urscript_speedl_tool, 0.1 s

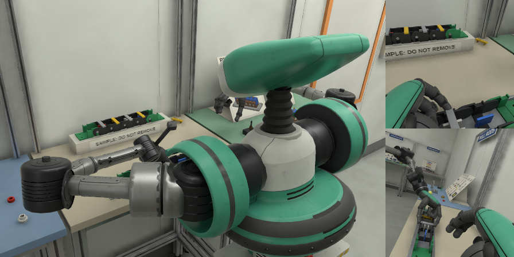R 153 535 1182, -29 80 -53, -84 -47 -26, 69, tips 15 5 125, 23 89 125, 6 89 126, -10 40 66, -22 39 59. L -64 642 1005, 50 79 35, 57 0 -82, 32, tips 16 -14 124, 15 -78 125, 7 -45 63, -10 -42 56, -22 -42 51. Base. Camera 1562, 2 45 89, 100 -4 0

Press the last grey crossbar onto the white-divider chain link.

speedl(in_tool([0.000, 0.000, 0.000, 0.00, 0.00, 0.00]), a=5) # right
rq_move(71) # right
set_thumb([0.000, 0.000, 0.000]) # right
set_index([0.000, 0.000, 0.000]) # right
set_middle([0.000, 0.000, 0.000]) # right
set_ring([0.000, 0.000, 0.000]) # right
set_little([0.000, 0.000, 0.000]) # right
speedl(in_tool([0.004, 0.000, -0.005, 0.00, 0.00, 0.00]), a=5) # left
rq_move(208) # left
set_thumb([0.000, 0.000, 0.000]) # left
set_index([0.000, 0.000, 0.000]) # left
set_middle([0.000, 0.000, 0.000]) # left
set_ring([0.000, 0.000, 0.000]) # left
set_little([0.000, 0.000, 0.000]) # left
set_base([0.000, 0.000, 0.00])
